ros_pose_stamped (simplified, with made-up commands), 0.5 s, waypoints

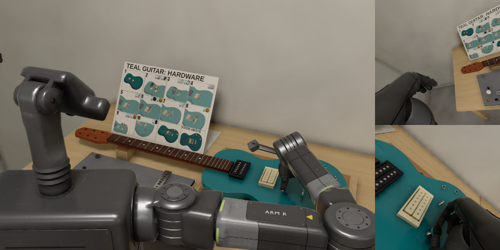R 361 -538 76, -3 0 -100, 91 -41 -2, 8, tips 18 31 107, 18 62 108, 7 45 63, -10 42 56, -22 42 51. L 388 268 461, 1 -1 -100, -100 0 -1, 96, tips 15 12 123, 21 -106 124, 4 -106 125, -13 -107 122, -28 -104 102. Base. Camera -529 -263 817, 86 2 -51, 1 -100 -2
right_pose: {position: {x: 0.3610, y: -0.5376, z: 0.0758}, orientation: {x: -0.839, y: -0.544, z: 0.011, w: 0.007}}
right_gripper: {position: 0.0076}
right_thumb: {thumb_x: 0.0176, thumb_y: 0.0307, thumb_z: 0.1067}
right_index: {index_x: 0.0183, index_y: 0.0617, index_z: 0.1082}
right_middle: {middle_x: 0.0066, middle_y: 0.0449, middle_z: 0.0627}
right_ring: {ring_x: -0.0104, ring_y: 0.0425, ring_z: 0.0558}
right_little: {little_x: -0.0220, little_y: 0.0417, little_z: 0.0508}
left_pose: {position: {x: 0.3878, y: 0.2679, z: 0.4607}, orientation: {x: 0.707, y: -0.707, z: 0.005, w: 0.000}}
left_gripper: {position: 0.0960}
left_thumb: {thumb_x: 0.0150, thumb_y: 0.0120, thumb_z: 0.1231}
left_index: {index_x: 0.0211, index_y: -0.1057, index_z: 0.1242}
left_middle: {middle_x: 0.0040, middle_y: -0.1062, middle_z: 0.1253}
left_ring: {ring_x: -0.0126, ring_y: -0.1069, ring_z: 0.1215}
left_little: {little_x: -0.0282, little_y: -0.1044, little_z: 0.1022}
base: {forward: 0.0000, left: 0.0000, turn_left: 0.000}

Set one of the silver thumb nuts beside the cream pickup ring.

right_pose: {position: {x: 0.3613, y: -0.5373, z: 0.0745}, orientation: {x: -0.839, y: -0.544, z: 0.011, w: 0.005}}
right_gripper: {position: 0.0000}
right_thumb: {thumb_x: 0.0171, thumb_y: 0.0358, thumb_z: 0.1046}
right_index: {index_x: 0.0198, index_y: 0.0547, index_z: 0.1042}
right_middle: {middle_x: 0.0066, middle_y: 0.0450, middle_z: 0.0627}
right_ring: {ring_x: -0.0107, ring_y: 0.0423, ring_z: 0.0558}
right_little: {little_x: -0.0214, little_y: 0.0415, little_z: 0.0509}
left_pose: {position: {x: 0.3878, y: 0.2680, z: 0.4607}, orientation: {x: 0.707, y: -0.707, z: 0.005, w: 0.001}}
base: {forward: 0.0001, left: 0.0001, turn_left: 0.000}
